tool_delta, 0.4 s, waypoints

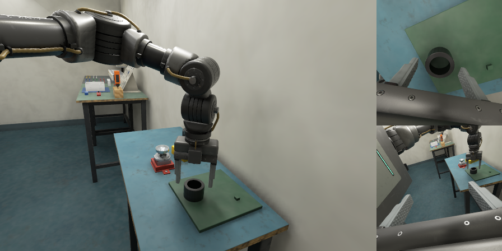R -32 85 -105, -35 22 91, 94 2 35, 110. L 33 330 468, 0 100 0, 99 0 -14, 80. Camera 391, 2 34 94, 100 -5 0

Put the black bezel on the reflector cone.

R500500500 L501499524500500500500
